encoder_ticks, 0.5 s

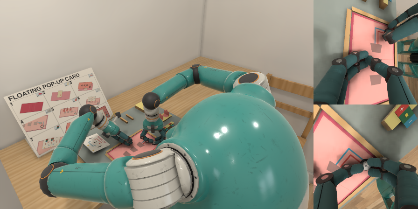R joints 81 41 -74 118 -103 90 48, 347 -55 862, 0 -3 -100, -70 -71 2, 6, tips 0 -13 130, 12 11 130, -12 11 130. L joints 65 39 -49 85 -79 85 -122, 426 32 877, -36 -50 -79, -91 0 42, 0, tips 0 7 145, 12 -3 146, -12 -1 145. Torso joints 472. Base. Camera -159 411 1528, 60 -58 -55, -71 -70 -3
2970,2510,1204,3388,871,3068,2593,6,0,-13,130,12,11,130,-12,11,130,2792,2486,1485,3016,1148,3020,663,0,0,7,145,12,-3,146,-12,-1,145,472,0,0,2048

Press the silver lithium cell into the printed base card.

2972,2510,1206,3389,873,3069,2594,4,0,-11,130,12,10,131,-12,11,131,2796,2491,1489,3027,1155,3025,674,0,0,4,144,12,-1,146,-12,-2,146,472,0,0,2048
